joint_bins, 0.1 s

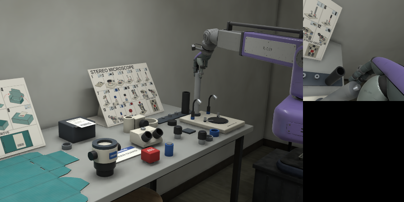R joints 35 92 154 -7 -57 11, 658 -428 241, -2 0 -100, 72 -70 -1, 38, tips 15 21 122, 24 74 123, 6 74 123, -9 31 78, -18 32 69. Torso joints 700. Base. Camera -48 1162 530, 51 -82 -24, -85 -53 3

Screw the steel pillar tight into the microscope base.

135 128 138 161 115 69 104 128 128 128 128 128 128 128 128 128 128 128 128 128 128 128 128 128 128 128
